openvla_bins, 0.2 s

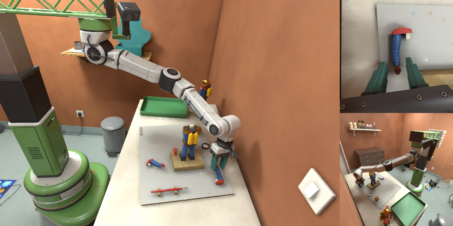R 227 253 849, -10 91 41, -93 6 -37, 40. Base. Camera 699, 6 -84 -53

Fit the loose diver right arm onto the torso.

127 130 130 128 128 128 108 128 128 128
